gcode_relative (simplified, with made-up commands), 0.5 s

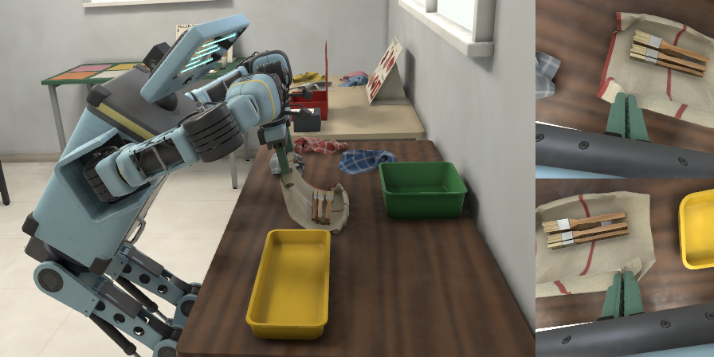R 474 -73 154, 18 0 -98, 6 -100 1, 2. L 471 98 156, 19 1 -98, 5 -100 0, 2. Base. Camera 618 -1430 645, -13 93 -35, 99 12 -6

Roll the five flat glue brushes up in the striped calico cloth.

T1 G91 G1 X-30.9 Y-0.3 Z-25.2 A0.2 B-6.7 C0.0 S3.1
T2 G91 G1 X-31.0 Y-0.5 Z-25.5 A-0.2 B-6.7 C0.1 S3.1
